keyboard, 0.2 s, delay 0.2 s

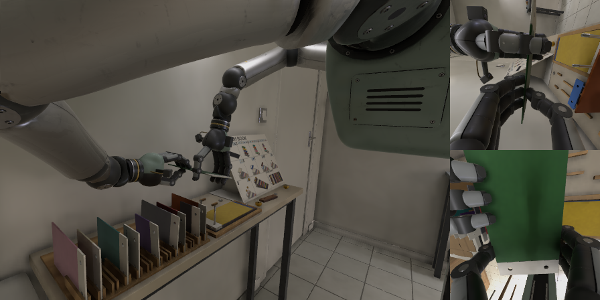R -42 180 664, -17 96 -21, 59 27 76, 85, tips 0 -53 145, 23 48 146, 0 49 146, -23 49 146. L -128 158 677, 62 10 78, -6 99 -8, 0, tips 0 8 144, 23 -7 146, 0 -6 146, -23 -7 146. Base. Camera 1166, 1 14 99, 100 -5 0

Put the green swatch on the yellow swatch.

R> x17 L> z4 thumb 0 3 1 index 0 -4 0 middle 0 -4 0 ring 0 -4 0
